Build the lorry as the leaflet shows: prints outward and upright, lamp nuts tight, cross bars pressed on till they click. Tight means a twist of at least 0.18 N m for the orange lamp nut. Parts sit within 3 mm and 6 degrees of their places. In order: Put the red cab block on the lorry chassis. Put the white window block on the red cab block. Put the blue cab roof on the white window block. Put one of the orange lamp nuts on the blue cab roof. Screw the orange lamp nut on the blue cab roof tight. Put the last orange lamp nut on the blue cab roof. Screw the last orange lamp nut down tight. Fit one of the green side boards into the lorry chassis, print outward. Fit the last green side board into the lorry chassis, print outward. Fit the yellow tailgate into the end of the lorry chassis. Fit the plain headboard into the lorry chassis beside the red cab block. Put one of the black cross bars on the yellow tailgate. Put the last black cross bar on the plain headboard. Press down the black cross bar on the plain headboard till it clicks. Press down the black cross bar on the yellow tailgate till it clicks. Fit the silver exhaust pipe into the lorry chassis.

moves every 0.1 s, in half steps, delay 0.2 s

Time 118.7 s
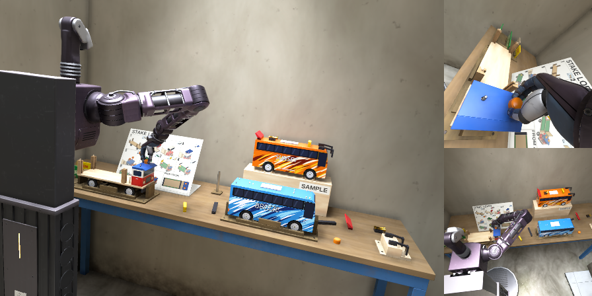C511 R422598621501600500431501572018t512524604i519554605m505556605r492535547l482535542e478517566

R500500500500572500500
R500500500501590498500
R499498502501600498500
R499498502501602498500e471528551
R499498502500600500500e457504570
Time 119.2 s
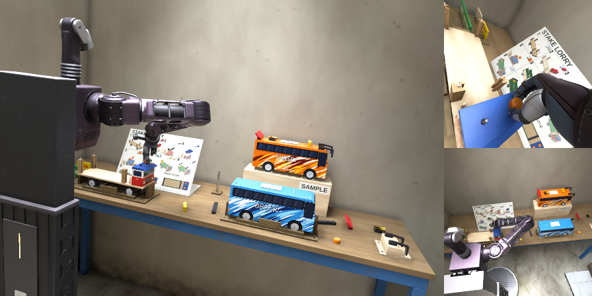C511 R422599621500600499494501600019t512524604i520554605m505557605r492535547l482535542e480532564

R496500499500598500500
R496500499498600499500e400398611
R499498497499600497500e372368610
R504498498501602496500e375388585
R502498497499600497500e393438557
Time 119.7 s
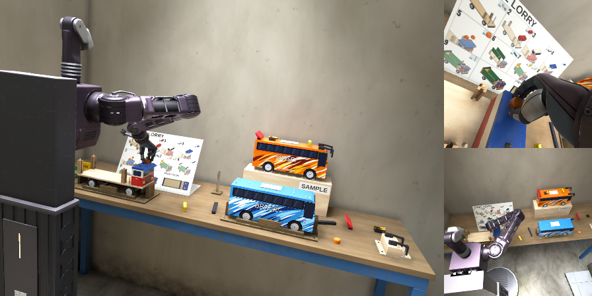C511 R422599621500600499571501570018t513524604i520554605m505557605r492535547l482535542e461518587

R502498497498600499500e408458542
R502498497500594500500t500506499i500497500m500496499r500501500e423470530
R499498497500576500500t499502500i500499500m500499500r500501500e442480519
R498498496500554500500t499499500i500502500m500502500r500499500e459486511
R498498496500530500500t500497500i500504500m500504500r500499500
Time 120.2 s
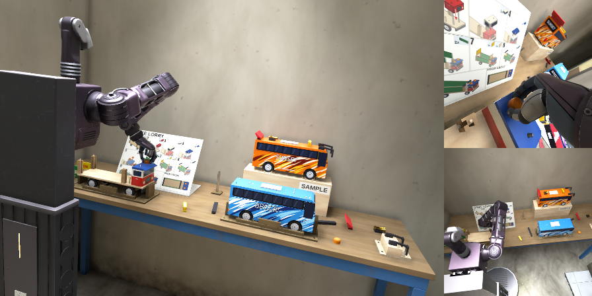C511 R423598622500600500600500501020t513523604i520554605m505557605r492536547l482535542e440507597

R498498496500504500500m500504500
R499500497500476500500m500502500
R498500499500448500500
R498498499500422500500t500499500i500502500r500500503l500500502
R497498498500402500500
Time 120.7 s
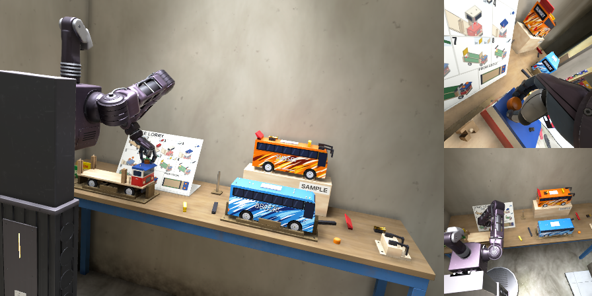C511 R423598621500600500600500510026t513520604i520558605m505560605r492535547l482535542e438505597

R497500498500396500500i500501500r500500502e559500472
R495500497500394500500t500499500i500501500r500500502l500499501e591520460
R497500498499392502500l501498503e619542439
R497500498501392503500l500499503e629556420
R499500497502394501500m501500500r499500502l500500503e625566405
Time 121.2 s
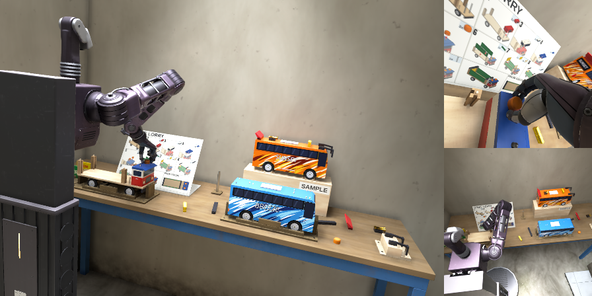C511 R422599621500600498547501588028t513519604i520560605m505560605r492535551l482534546e455507588

R499498497502394501500t500499500l500499503e607562400
R499498497502392501500e580548407
R500498500502400501500r500500502e550526432
R499500502501424503500e525506462
R498498503501446503500
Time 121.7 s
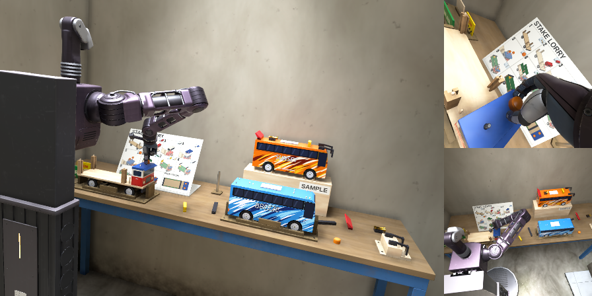C511 R423599620501600499467501594029t513518604i520560605m506561605r491535553l482533549e478519567

R497498501500460500500
R498498499500462500500m499500500r500499501e479456517
R499500497500462500500e479464517
R501500498500464500500e489482509
R500498500501464498500e503508499
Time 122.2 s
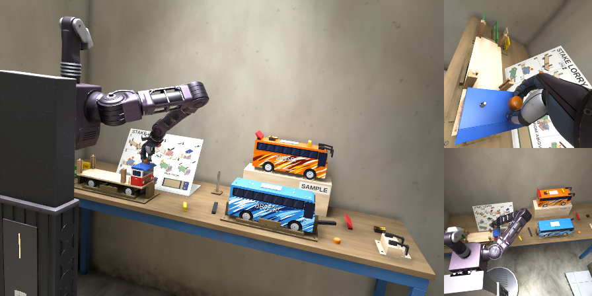C511 R423599620500600500433500574030t513518604i520560605m505561605r492534555l482533549e475512568

R497498501500464500500m501500500
R497500498500466500500
R498500496500466500500e521560483
R498498499500466500500l500500501
R498498499500454500500
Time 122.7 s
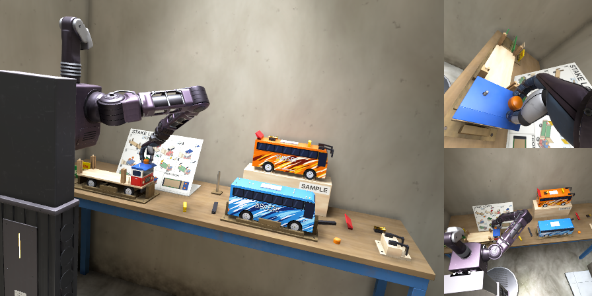C511 R423598621501600500413501549030t513518604i520560605m506561605r492534555l482533549e478520566

R498500499500428500500
R498500499500404500500
R499500502499394502500e465532556
R499500502499392502500e452512569
R497500501500392500500e443500572
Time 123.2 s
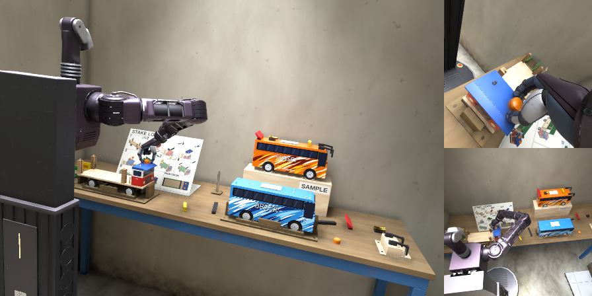C511 R423599621500600500402500480030t513518604i520560605m506561605r492534555l482533550e476531572

R497498501500400500500t500504500i500496500m500494500
R498498499500420500500
R501500498501444498500t500504500i500496500m500494500
R501500498501470498500t500504500i500496500e473468523
R498498499t500502500i500499500m500498499
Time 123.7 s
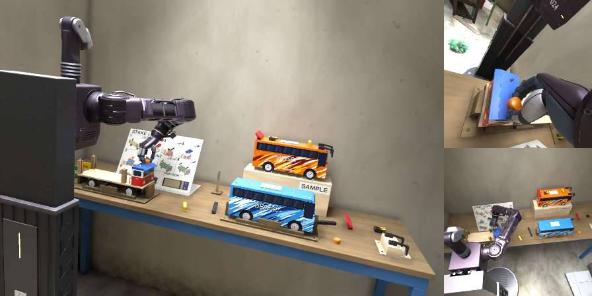C511 R423598621500600500437500422022t513522604i520556605m506556606r492534555l482533550e463531587

Rt500506499i499498499m499495498r500500499l501500499
Rt500509498i499497499m499494498r500500497l501500498
R498500499500502500500t499507498i499498499m500495498
R498498499500516500500t499507498i500496499m500494498l501500498
R498498499501536498500r500500498l501500498
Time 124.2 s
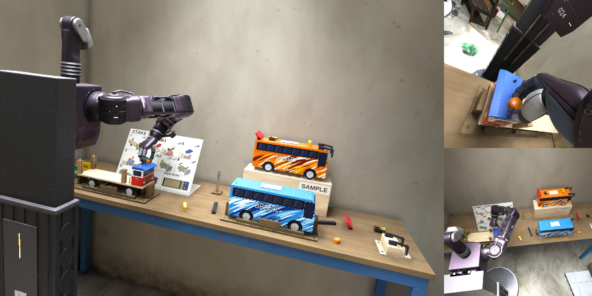C511 R423598621500600500438500422020t513523604i520555605m505556606r492534553l482533548e461528588

R498498499501562498500r500500498e535494468
R498498499500584500500r500500498l500500498
R498500499500594500500t501508498m500493497r500500498l500500498
R497500498500598500500t502509498r500500498
R497498498500598500500t502511497i499496499m500492497r500501498l500501498e548494434
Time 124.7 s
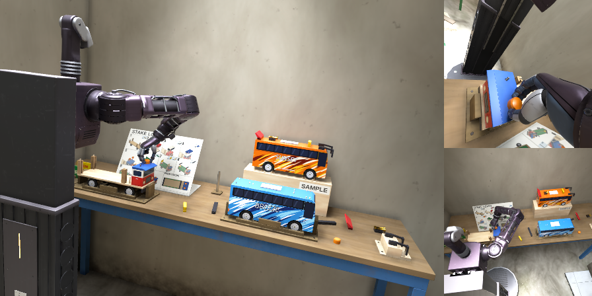C511 R423599621500600500406500465020t512523604i520555605m505556606r492533550l482533546e471527579

R498498499500600500500
R499500497501592498500e527484451
R498500499501582498500r500501499l500501499
R498500499501574498500e499450490
R498500499500562500500
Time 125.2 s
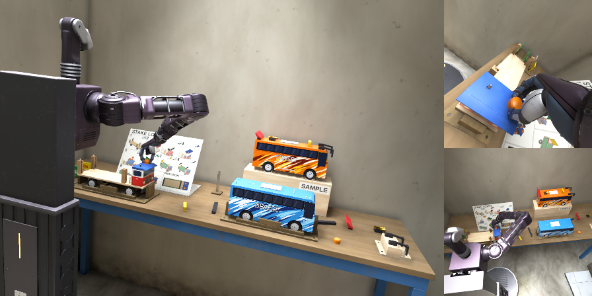C511 R423599621501600500410501544019t513524604i520555605m506556605r492534548l482534544e479523566

R497500498499550502500e496472499
R495500497499542502500i499495499r499501499l500501499
R497500498500544500500t501506499i499497500m499493498e528556468
R498500499501558498500t502507499e528574468
R498500499499580497500t502509498i499497499m500492497
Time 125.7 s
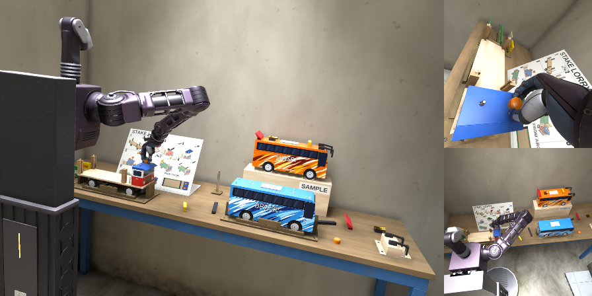C511 R423598621500600500441500581020t512523604i520555605m505556605r491536547l482535543e479520564

R500500500501596498500t502510497i499495498
R500500500501600498500m500491497
R500498500501600498500e468522556
R498500499500602500500e450492580
R494500498500600500500
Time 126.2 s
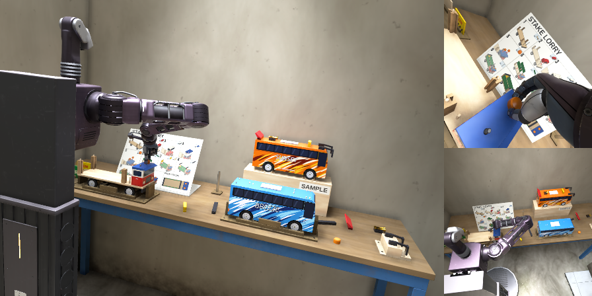C511 R423598621500600500518500598019t514523604i520555605m505555605r491536547l482535542e478533568

R497500498498598499500t500507499i500497500m500494498e391384610
R501498498499600497500m500493498e372376600
R501498498499600497500t500509498i500496499e377412574
R501498498499600497500t501509498i499497499e399450551
R501498498498600499500t500507498i499498499m499494498e411464537
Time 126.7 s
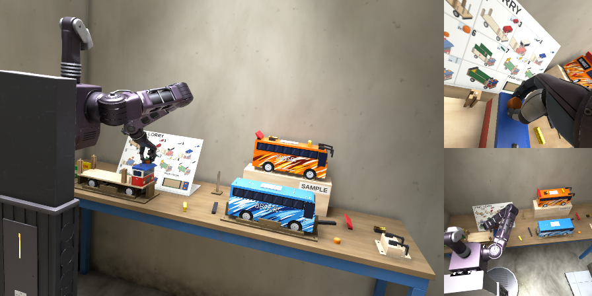C511 R423598621500600500586500551019t513523604i520554605m506556606r491536547l482535542e454513591

R499498497500588500500t500503499i500499500m500497499e430476526
R498498496500568500500t499500500i500501500m500501500e446480517
R498498496500544500500t500498500i500503500m500503500
R498498499500520500500t500496500i500505500m500505500e482498505
R498500499500492500500
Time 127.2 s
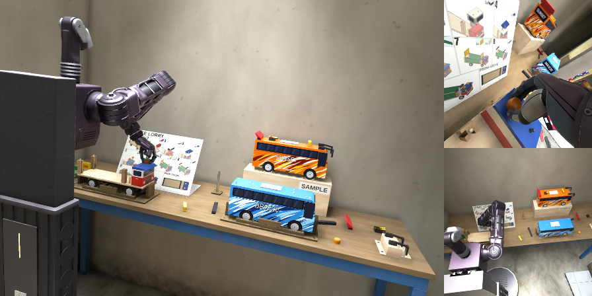C511 R423598621500600500600500493024t512521604i520556605m506557606r491536547l482535542e438507598

R498500499500466500500t500498500i500503500m500504500r500499501l500499501
R497498498500436500500m500502500r500498503
R497498498500412500500r500499505l501498504
R498498496500398500500m500500499r500499504l501499503e543486475
R498500496500392500500l501499505e578506465
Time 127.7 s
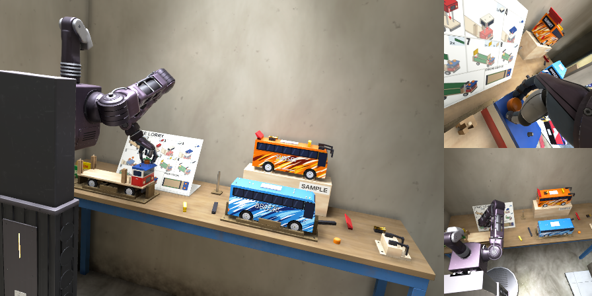C511 R423598621500600500592500539030t513518604i520560605m506561606r491534550l482534545e439504596

R498500496499392502500m500499500r500500502e608530449
R497500498499394502500l500499503e630550430
R498500499501394503500r500500502e629562413
R500500500502392501500l500500501e617564402
R500498500502392501500r500500502e597554401
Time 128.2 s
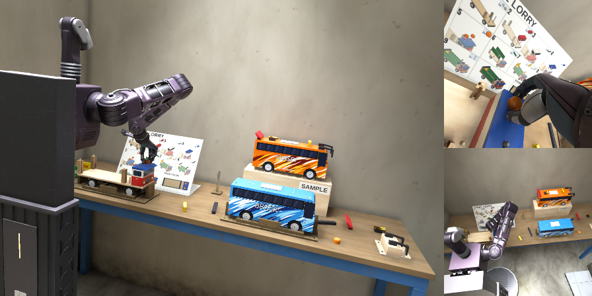C511 R422599621500600498532501595030t513518604i520560605m506561606r491534553l482533549e464511582

R500498500500394500500e566540419
R499498502502410501500e538518446
R499500502501434503500e514500476
R497498501501454503500
R497498501499460502500
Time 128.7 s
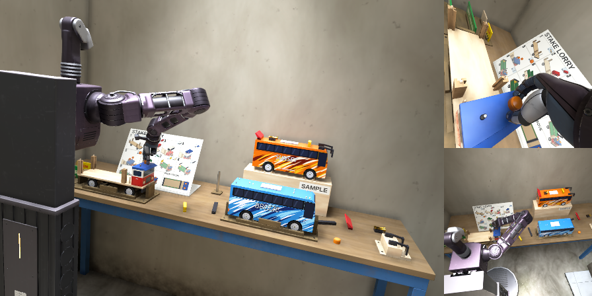C511 R423599621500600499450501587030t513518604i520560605m506560606r491534555l482533550e478518566

R498500499500462500500e477454521
R500500500500462500500e482470517
R500500500500464500500e493492507
R499498502501466498500
R497500501500466500500
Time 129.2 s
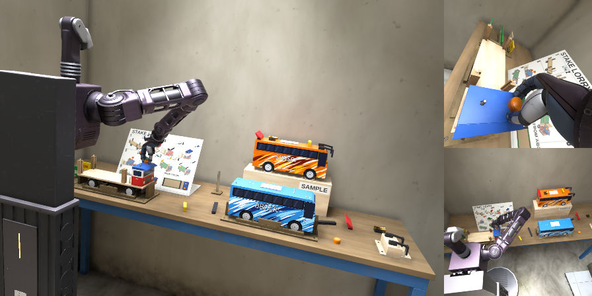C511 R423598621500600499427501568030t513518604i520560605m506560606r491534555l482533550e475511569

R497498498500466500500
R498498496500466500500e522562481
R497498498500464500500
R498500499500446500500
R500500500500418500500
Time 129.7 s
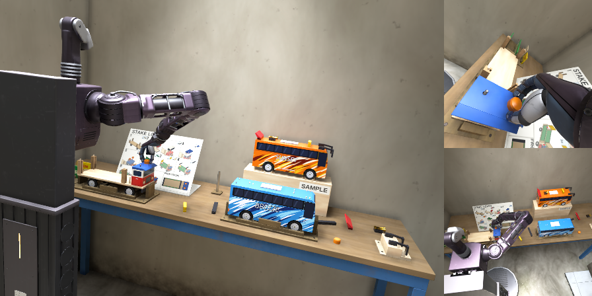C511 R423598621501600499409501541030t513518604i520560605m506560606r491534555l482533550e479524566

R497500501500398500500e473538549
R497500501502390501500
R497500501502392501500e449506570
R498500499500392500500t500502500i500499500m500497500
R498496499500408500500t500505500i500496500m500494500
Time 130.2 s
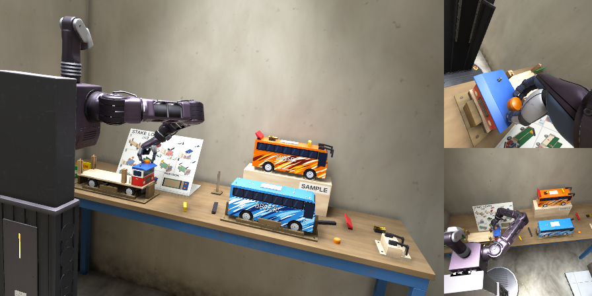C511 R423599621500600500407500464030t513518604i520560605m506560606r491534555l482533550e472532577

R498498499498428499500
R500500500501456498500t500505500i500496500e461460534
Rt500501499i500501500m500498499
Rt500505499i500499500m500496498r500500499
R499500497t500509497i499497499m499494497r500500497l501500498
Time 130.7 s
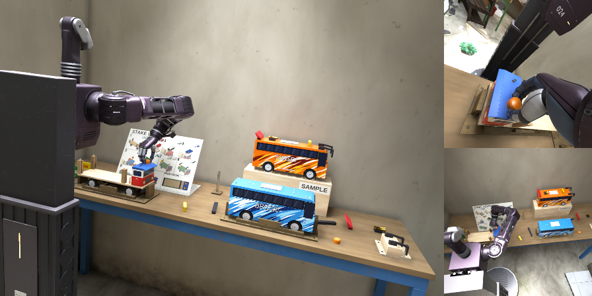C511 R423598621500600501438501421022t514522604i520557605m506556606r491534555l482533550e462527588

Rt500511497i499496499m499493497
R498498499498506499500i499496499m500492498
R497498498498522499500r500500498l501500498
R497498498501544498500t499507498i500497499m500494498r500500498
R498498496501570498500t499506499i500498500r500500498l500500498e542490458
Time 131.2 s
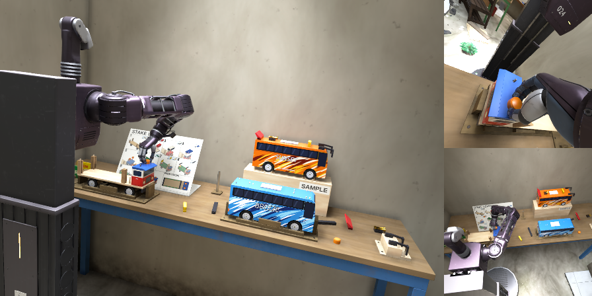C511 R423599621500600500433500425020t513523604i519555605m505556606r491534552l483533548e462528587

R499498497501590498500i500499500r500500498l500500498e556498441
R498498499500598500500t501508499r500500498
R498498499500598500500t502509498i500498500r500501498l500501498
R498500499500598500500t502510497i500497499m500493497r500501498
R497500498501596498500m500492497e535482447
